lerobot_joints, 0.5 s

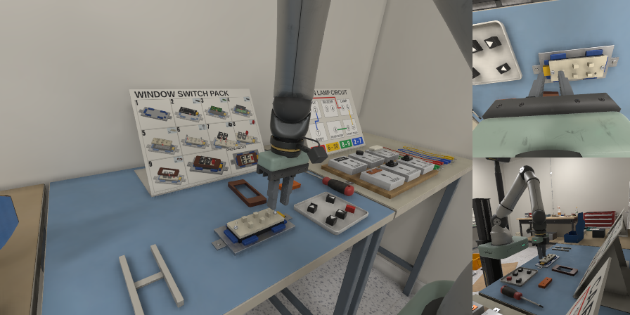R joints -33 34 -49 129 46 37 131, 423 -57 60, 0 0 -100, 2 100 0, 28. Torso joints 556. Camera 91 308 346, 76 -54 -36, -56 -82 6
{"j1.pos": -33.1, "j2.pos": 34.1, "j3.pos": -48.9, "j4.pos": 128.7, "j5.pos": 45.6, "j6.pos": 36.6, "j7.pos": 131.1, "grip.pos": 25, "t1.pos": 556.5}

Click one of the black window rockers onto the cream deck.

{"j1.pos": -17.0, "j2.pos": 34.3, "j3.pos": -46.7, "j4.pos": 124.7, "j5.pos": 41.8, "j6.pos": 38.2, "j7.pos": 110.7, "grip.pos": 25, "t1.pos": 556.6}
